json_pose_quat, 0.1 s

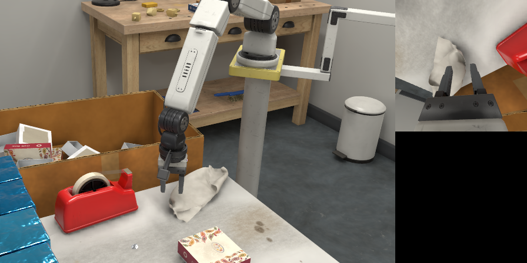R 614 -141 820, 0 0 -100, 17 -99 0, 34. Camera 1634 124 1497, -88 -18 -44, -22 97 5
{"arm": {"position": [0.614, -0.141, 0.820], "rotation": [0.000, 0.996, 0.085, -0.002], "gripper": 0.034}}

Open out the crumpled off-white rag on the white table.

{"arm": {"position": [0.618, -0.143, 0.816], "rotation": [0.001, 0.997, 0.083, -0.001]}}
